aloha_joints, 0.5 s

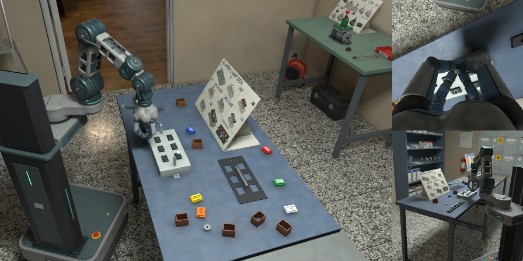R joints 72 35 8 120 -1 52 -70, 24 -462 99, 1 1 -100, 80 -59 0, 10, tips 0 -14 157, 14 0 157, 0 15 157, -15 0 157. Torso joints 594. Base. Camera -1126 -929 1045, 78 17 -60, 23 -97 3
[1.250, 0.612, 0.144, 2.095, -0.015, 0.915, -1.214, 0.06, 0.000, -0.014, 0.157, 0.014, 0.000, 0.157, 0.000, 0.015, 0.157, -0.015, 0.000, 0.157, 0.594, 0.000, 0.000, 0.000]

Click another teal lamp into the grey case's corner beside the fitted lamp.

[1.369, 0.546, 0.462, 1.682, -0.011, 0.999, -1.033, 0.00, 0.000, -0.001, 0.150, -0.006, 0.000, 0.145, 0.000, -0.006, 0.145, 0.004, 0.000, 0.146, 0.594, 0.000, 0.000, 0.000]
